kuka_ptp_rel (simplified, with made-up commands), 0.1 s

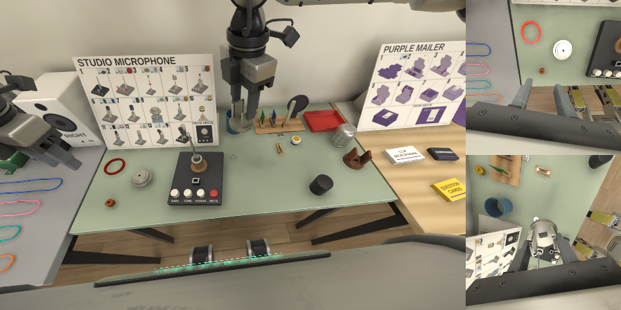R joints 110 26 -100 101 -72 86 -45, 412 -64 238, -1 0 -100, -88 -47 1, 48. L joints 105 84 -99 125 95 -94 27, 329 340 192, 0 0 -100, -26 -97 0, 42. Torso joints 374. Base. Head -6 55. Camera 112 -8 476, 57 -6 -82, -10 -99 0

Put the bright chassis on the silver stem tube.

R: PTP_REL {A1 -0.28, A2 -1.89, A3 1.65, A4 -1.29, A5 0.30, A6 0.78, A7 -5.35}
R: GRIP(37.6)
L: PTP_REL {A1 -0.19, A2 -0.08, A3 -0.15, A4 0.06, A5 -0.22, A6 0.24, A7 0.12}
SET_torso({t1 1.8})
